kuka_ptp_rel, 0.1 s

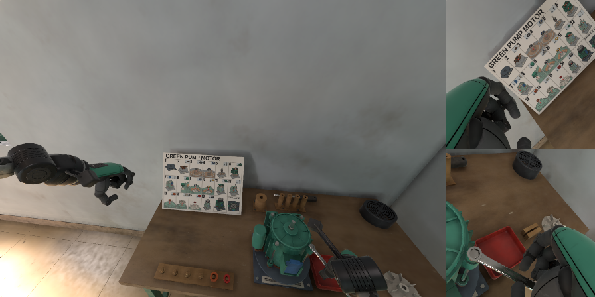R joints -24 12 -4 132 -18 -89 71, 323 -273 200, 10 15 -98, 50 -86 -8, 6, tips 17 31 107, 18 61 108, 6 43 74, -10 40 66, -21 39 60. L joints 33 105 -46 128 78 -38 25, 388 350 371, 0 0 -100, -98 21 0, 15, tips 17 -26 106, 18 -68 108, 6 -44 74, -10 -40 66, -21 -39 59. Torso joints 436. Base. Camera 89 10 756, 83 9 -55, 11 -99 0

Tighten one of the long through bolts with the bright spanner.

R: GRIP(2.0)
R: SET_index({index_x -0.5, index_y -3.0, index_z 0.2})
L: GRIP(14.8)
